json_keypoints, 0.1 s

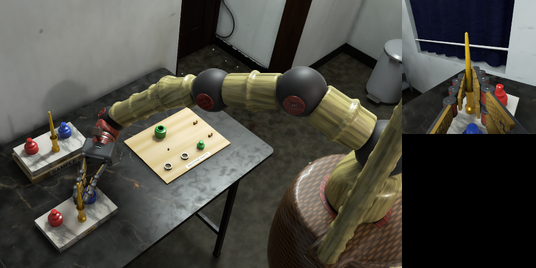R 532 509 861, -65 75 -13, 75 66 1, 13. Base. Camera -181 818 1899, 49 -50 -71, -63 -77 11
{"arm": {"points": [610.0, 418.9, 876.2, 519.2, 497.7, 861.1, 544.2, 519.6, 861.3]}, "base": [0.0, 0.0, 0.000]}

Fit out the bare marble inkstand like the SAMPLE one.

{"arm": {"points": [609.9, 419.3, 876.4, 514.5, 494.0, 860.8, 548.9, 524.1, 861.2]}, "base": [0.0, -0.1, 0.000]}
